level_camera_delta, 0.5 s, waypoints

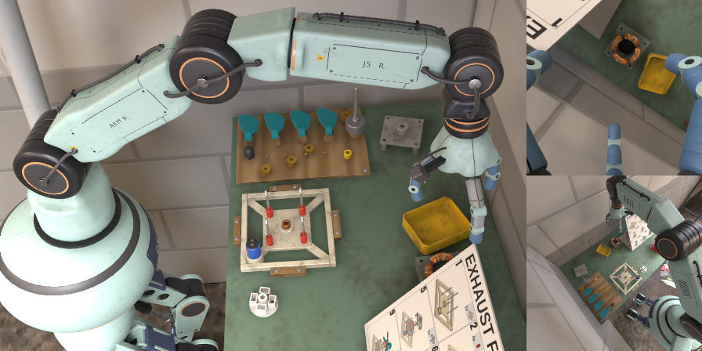R 229 782 571, 5 99 -16, -8 16 98, 122, tips 0 -75 142, 57 33 147, -57 33 147. Base. Camera 1035, -8 77 64, 99 10 0

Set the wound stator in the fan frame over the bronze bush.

R504501493508500502493t500509505i500500500m500500500 B500499499
